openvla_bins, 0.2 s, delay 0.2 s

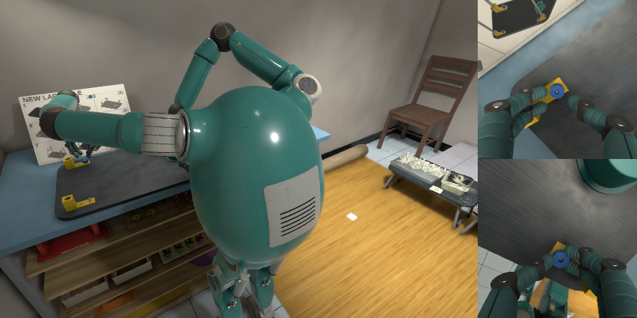R -196 30 1029, 7 82 57, 41 -54 73, 12, tips 0 -13 145, 12 17 146, -12 17 147. L -657 -23 1075, -6 86 50, 99 13 -10, 27, tips 0 23 145, 12 -21 147, -12 -21 147. Base. Camera 1466, -1 -84 -54

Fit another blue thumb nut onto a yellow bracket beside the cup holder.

129 125 129 128 128 128 0 128 120 131 128 136 130 128 137 131 128 128 128 128 128 128 55 128 128 128 128 128 128 128 128 128 128 128 128
